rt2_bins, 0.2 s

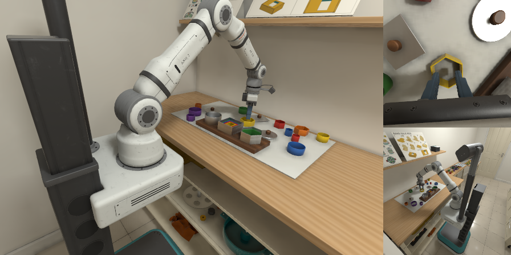R 664 7 57, 0 0 -100, -81 -58 0, 30. Base. Camera -187 -531 433, 59 68 -43, 77 -64 4

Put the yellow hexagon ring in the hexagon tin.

0 128 128 119 128 128 128 185 128 128 128
